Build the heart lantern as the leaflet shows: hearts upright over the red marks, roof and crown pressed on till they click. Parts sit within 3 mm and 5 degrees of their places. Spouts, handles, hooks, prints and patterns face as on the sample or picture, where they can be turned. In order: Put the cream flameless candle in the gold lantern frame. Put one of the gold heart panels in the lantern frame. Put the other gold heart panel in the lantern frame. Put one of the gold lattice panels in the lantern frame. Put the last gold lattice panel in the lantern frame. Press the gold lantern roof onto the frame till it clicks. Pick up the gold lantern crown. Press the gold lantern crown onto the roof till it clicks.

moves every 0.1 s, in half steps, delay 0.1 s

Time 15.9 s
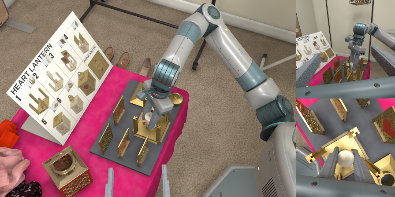C556 R501769407478597489453500588034e557716488 L494706336498507600599490502128e529774242

R504506502493500513500
R506510503493500513500
R506508501493500513500
R506506501495500510500
hold
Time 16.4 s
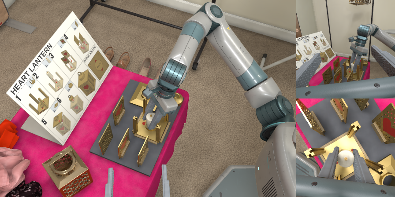C556 R502771407470594484453500588034e560719492 L494706337498507600599490502128e529774242

hold
R502500500
hold
hold
R502500500500500500517
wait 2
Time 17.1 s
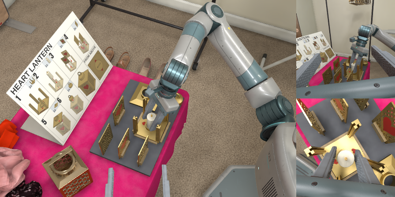C556 R502772407469594484453500588051e561720494 L494706336498507600599490502128e529774242

hold
R502490498
R502466500e505482494
R502434500e507468489
R502404500e510458483
R496392502500498502473e506458478
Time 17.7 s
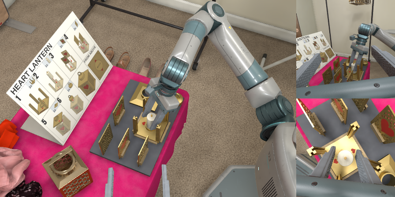C556 R502767407469593483453500588051e562718493 L494706337498507600599490502128e529774242

R482400504500486502500
R463424510500474502500
R446456517500464500500
R438482520500460500500
R434494520500456502500
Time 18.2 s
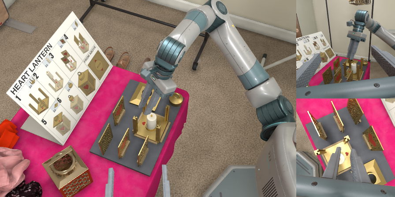C556 R497749409471593479443500582024e561713490 L495706336498507600599490502128e529774242

R434498520500456502500
R434498522500454502500
R436498522498456502500
R438498520498458502500
R444500519500462502500e467512473
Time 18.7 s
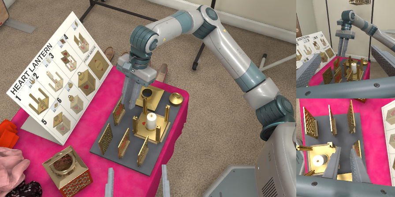C556 R481748414480593469417501556024e552720486 L494706337498507600599490502128e529774242

R456504514500470502500
R471506509500480502500
R485504505500490502500
hold
hold
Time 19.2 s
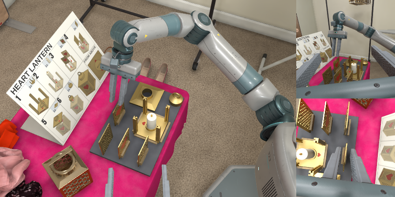C556 R473749416485593466408501540024e548721483 L494706337498507600599490502128e529774242

hold
R502518500
R502540500
R502562500
R502568502500498500500
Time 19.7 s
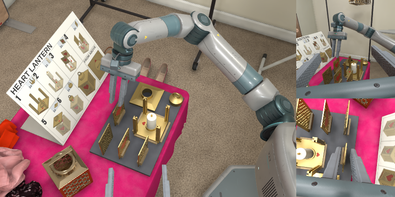C556 R473752416485593466408500540024e548722483 L495706336498507600599490502128e529774242

R502560500
R502546500
R502526500
R502512498
hold
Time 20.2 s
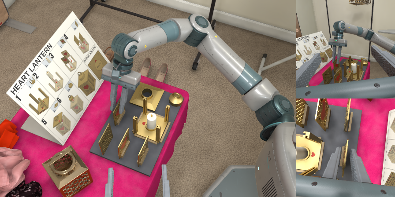C556 R473764417485593466408500539024e548729487 L494706337498507600599490502128e529774242

hold
hold
R502498500
R502498500500500500476
hold
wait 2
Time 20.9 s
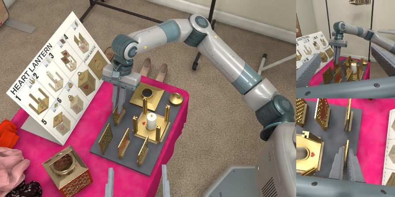C556 R473765417485593466408500539002e548729487 L494706337498507600599490502128e529774242

R502488500
R502470500
R502448498
R502432498
R502416498e497456472
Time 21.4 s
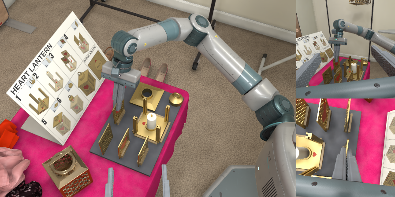C556 R473758416486593465408500539001e548726485 L494706337498507600599490502128e529774242

R502400500
R504388498
R508382497
R529396491
R560424482
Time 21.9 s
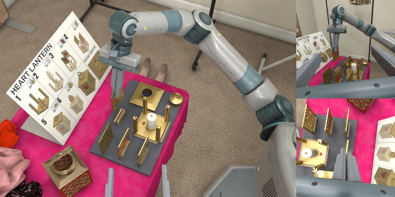C556 R474735416486593465408500539001e548714478 L494706336498507600599490502128e529774242

R587456474
R597480469e539488534
R585498474500500500500
R560514480
R535520489
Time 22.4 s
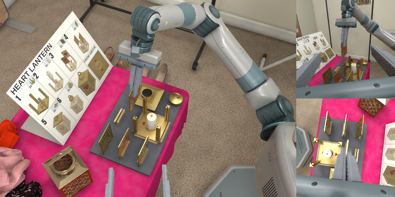C556 R491730411484593466408499539001e555711483 L495706337498507600599490502128e529774242

hold
R508506499
hold
hold
hold
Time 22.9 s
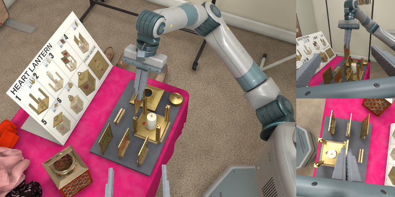C556 R493733410485593466408500539001e556712485 L494706337498507600599490502128e529774242

R502508500
R502516500
R502524500
R500530500
R500542500
R502558500
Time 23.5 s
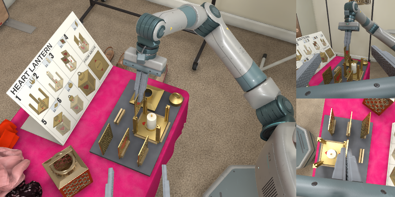C556 R493736410485593466408499539001e556714486 L494706337498507600599490502128e529774242

R502578498
R502590498e502542524
R502588500e504540524
R504576500
R502556500
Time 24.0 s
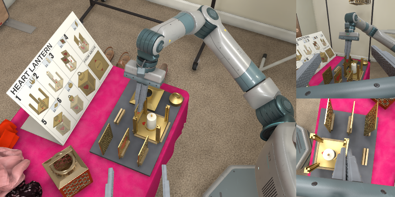C556 R493753410485593466408499539001e556722491 L494706337498507600599490502128e529774242

R502538498
R502520498
R502506500
hold
hold
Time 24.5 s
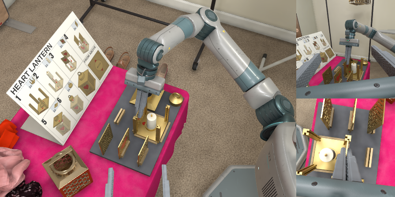C556 R493762410485593466408500539001e557726494 L494706337498507600599490502128e529774242

R502498500500500500518
hold
hold
hold
R502482498
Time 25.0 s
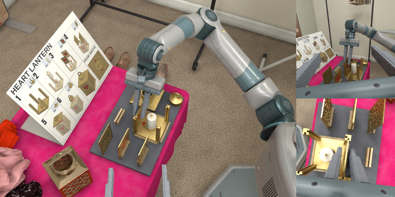C556 R493762410485593466408500539019e557726494 L494706337498507600599490502128e529774242

R502456498
R495432485
R483422464
R468436437500500500504e456452431
R454462411e444458418
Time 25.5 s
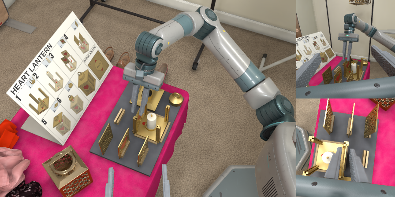C556 R491751407485593466408500539019e555722490 L495706337498507600599490502128e529774242

R450484399e438468412
R448496394502502500500e437478407
R457502409e446484418
R467504430e460492438
R480504458e474498461
